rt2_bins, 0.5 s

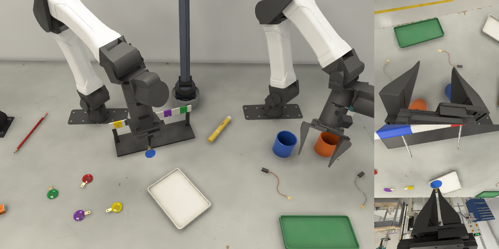R 265 -109 105, 41 16 -90, -34 94 1, 7. L 322 331 108, 55 -34 -76, -53 -85 0, 75. Camera 741 -18 743, -65 2 -76, 3 100 0

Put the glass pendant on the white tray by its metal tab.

0 199 178 115 139 96 151 241 128 128 128 128 128 128 0
